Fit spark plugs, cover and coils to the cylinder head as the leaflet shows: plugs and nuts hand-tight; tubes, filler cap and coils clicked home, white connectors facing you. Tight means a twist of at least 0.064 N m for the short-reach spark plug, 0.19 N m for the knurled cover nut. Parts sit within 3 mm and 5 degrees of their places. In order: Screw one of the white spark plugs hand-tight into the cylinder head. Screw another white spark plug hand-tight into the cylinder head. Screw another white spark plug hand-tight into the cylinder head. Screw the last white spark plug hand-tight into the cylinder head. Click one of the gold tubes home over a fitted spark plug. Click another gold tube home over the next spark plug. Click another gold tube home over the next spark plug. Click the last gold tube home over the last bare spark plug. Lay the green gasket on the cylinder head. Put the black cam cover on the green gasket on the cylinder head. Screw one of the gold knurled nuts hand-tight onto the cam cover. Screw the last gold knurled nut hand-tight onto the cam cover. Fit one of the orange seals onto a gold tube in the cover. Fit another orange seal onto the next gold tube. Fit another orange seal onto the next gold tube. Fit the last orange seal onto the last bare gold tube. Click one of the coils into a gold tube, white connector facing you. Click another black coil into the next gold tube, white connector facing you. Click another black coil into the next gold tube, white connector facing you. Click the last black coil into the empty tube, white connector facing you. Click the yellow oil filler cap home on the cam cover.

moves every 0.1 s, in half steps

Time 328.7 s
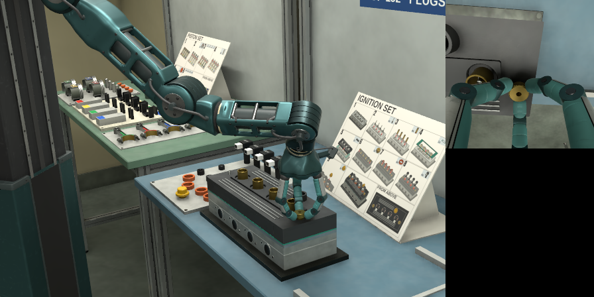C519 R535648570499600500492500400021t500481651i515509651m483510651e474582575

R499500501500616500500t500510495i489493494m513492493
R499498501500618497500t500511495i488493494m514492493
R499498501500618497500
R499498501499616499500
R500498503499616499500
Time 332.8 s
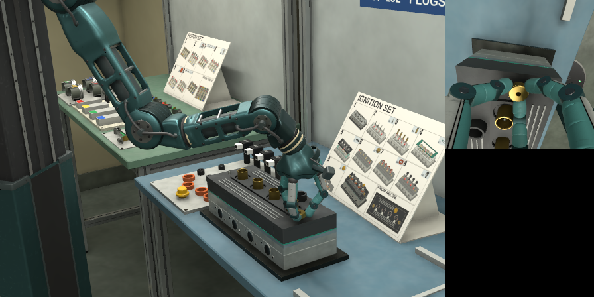C519 R534648569499600500401499490021t500480651i514508651m483510651e454598586

R502498504500446500500t500499500i501500500m499500500
R500500503500408500500
R501500501501388499500
R503500500503384500500
R503500500501384501500i497498499
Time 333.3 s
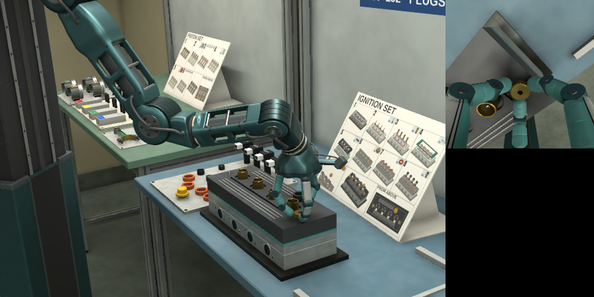C519 R534648570500600499435499424024t500479651i517510652m482510651e461593580

R503500500500384500500t500502500
R501500501500384500500i496498498
R501498501501386501500
R500498500501394501500i496498498
R500498500501402501500
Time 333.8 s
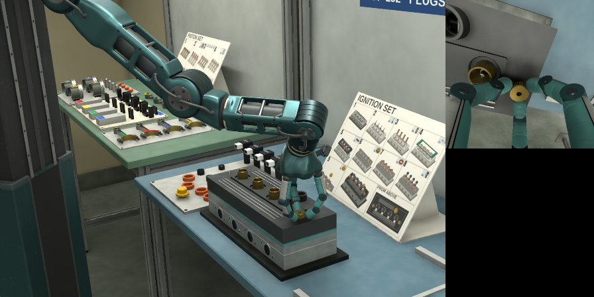C519 R535648570500600500531500405024t500480652i516509651m481511652e479576575

R499498501500428500500t500503499m504498499
R497498500500470500500t500508497i492495496m510494495
R497500500500522500500t500510496i490494495m513492494
R499500499500570500500t500507497i492495496m510494495
R499500499500600500500m509495496
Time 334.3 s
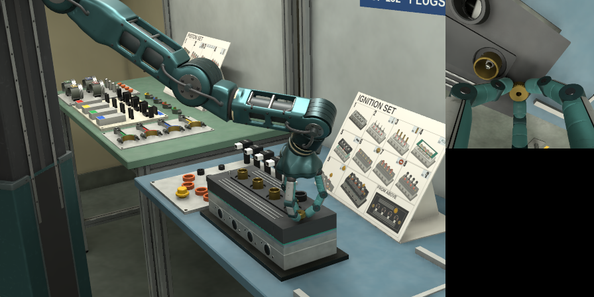C519 R535648570500600500539500408021t500481651i514508651m483510651e481574575

R499500499500612500500t500508497i491495496m510494495
R497500500500618500500t500509496i489494495m512493494
R499500501501618499500t500511495i488493494m513492493
R499500501501616499500m513492493
R499500501500618497500m513492493
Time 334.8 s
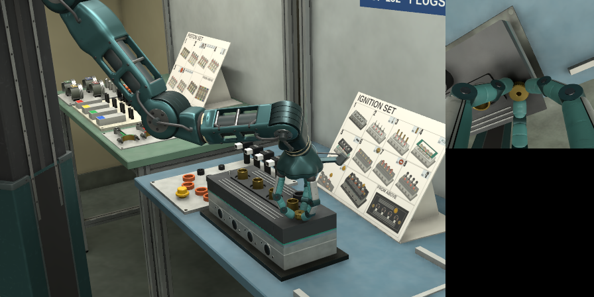C519 R534648570499600500442500418020t500481651i514508651m483510651e463591579

R497500503499618499500m513492493
R499500504499618499500
R500498503500594497500t500506498i493496497m507496497
R502498504500546497500t500501500i499499500m501500500
R502500504499486499500t500499500i501500500m499501500
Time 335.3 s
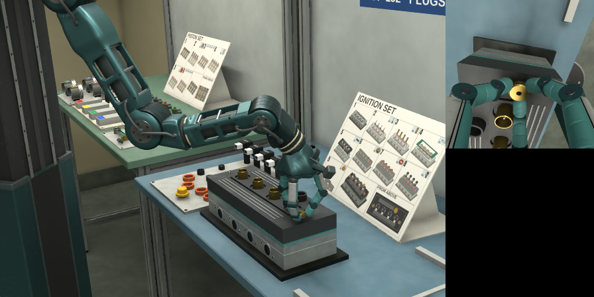C519 R534648570500600500401500488021t500481652i515509651m483510652e454598586

R501500501499432501500
R500502500499398501500
R503500500500386500500
R503500500501384499500
R503498500503384500500i498499499
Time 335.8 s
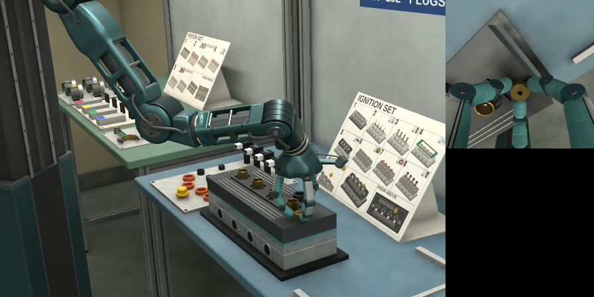C519 R534648570500600499442499419025t500479652i517510652m482510651e462592579

R500500500501384501500
R500498500500384500500i498499499
R501498501500388500500
R501498501501398501500i497499498
R500498500501410501500t500498500i501501500m498501501
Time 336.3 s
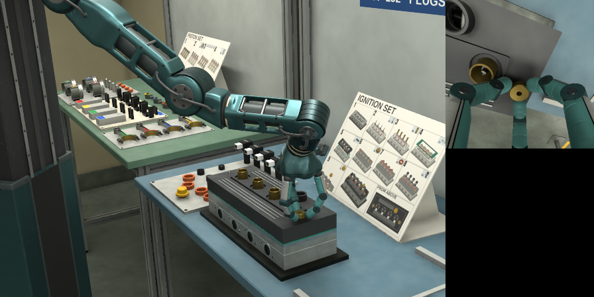C519 R534648570500600500537500407024t500479652i516509651m481511651e480575575

R499498501500444500500t500503499i497498499m504498499
R499500501500488500500t500509497i491495496m510494496
R499502499499542501500t500511496i488493495m513493494
R499500499499586501500t500506497i492495496m509495495
R499500499500608500500t500507497i492495496m510494495
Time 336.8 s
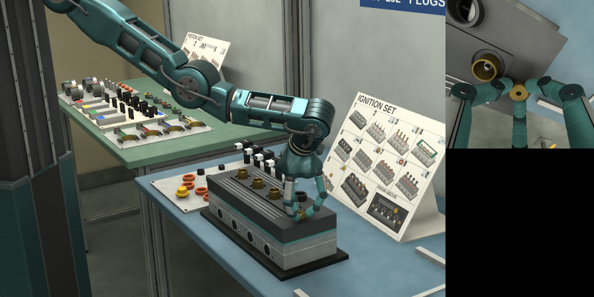C519 R535648570500600499532499405021t500481651i514508651m483510651e480576575

R497500500501616499500t500508496i490494495m511494494
R497500500501618499500t500510496i488493494m513493494
R499500501501618499500i487493493m513492493
R499500501500616500500
R499500501499618499500
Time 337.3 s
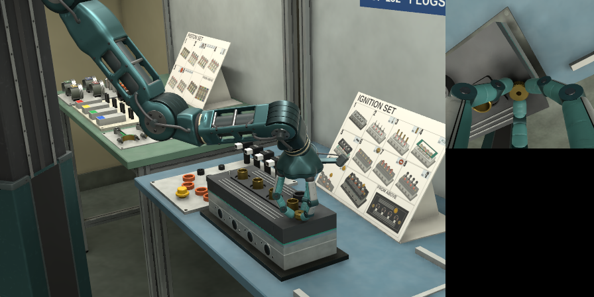C519 R534648570499600500436499424020t500481651i514508651m483510651e462592580

R499500504499618499500
R499500504500614497500
R502500504500580497500
R502498504500536497500
hold
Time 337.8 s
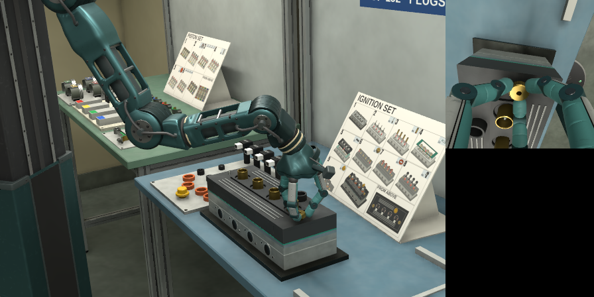C519 R534648570500600500400500491020t500481651i515508651m483510651e454598586

hold
R503500503500496500500t500509496i489494494m511494494
R502500504500484500500t500503499i495497498m505497498
R500500503500446500500t500499500i501500500m499500500
R500500503500408500500t500499500
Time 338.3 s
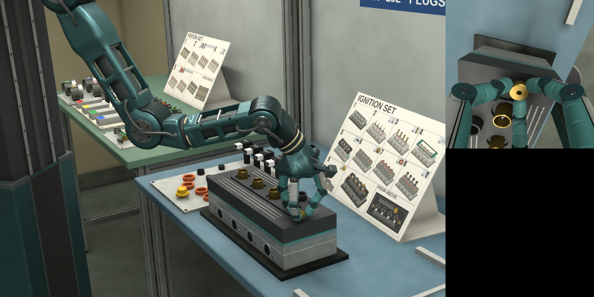C519 R534648570500600500403500475022t500480652i516509651m483510651e455597585

R501500501500388500500
R503500500500382500500m499500500
R503500500500384500500
R503498500501384501500
R501498501501384501500
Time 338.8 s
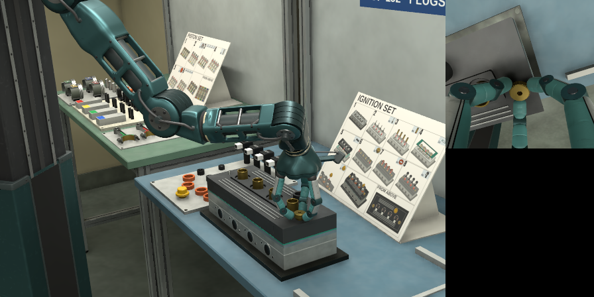C519 R534648570500600499472499404024t500479652i517510651m482511651e468587577

R501498501501386501500i498499499
R500500500500394500500i498499499
R500498500500402500500
R500498500501428501500t500503499i497498499m504498499
R499498501501470501500t500508497i492495497m510494496
